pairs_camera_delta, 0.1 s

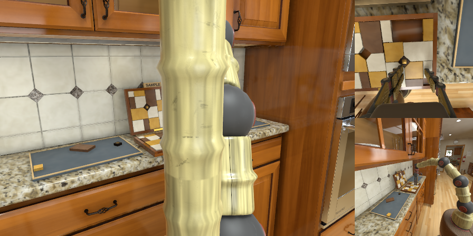R 82 62 1046, 1 97 23, 86 -13 50, 61. Base. Camera 351, -2 -97 -23

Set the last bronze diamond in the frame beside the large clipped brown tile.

position x=-2 y=-6 z=-3 | base forward=+0 left=+0 turn_left=+0.0
